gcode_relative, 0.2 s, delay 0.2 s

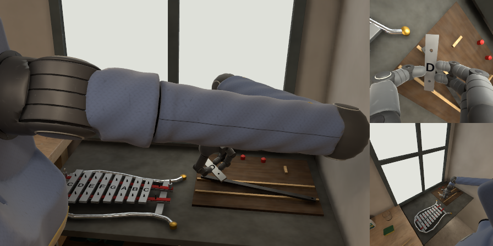R 696 -483 79, 34 -2 -94, 62 -75 24, 18, tips 0 -23 158, 15 17 160, -15 17 160. Base. Camera -580 -538 827, 90 11 -41, 13 -99 2

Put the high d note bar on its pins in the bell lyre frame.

G91 G1 X-5.4 Y8.9 Z2.4 A-4.2 B1.7 C15.4 S2.9
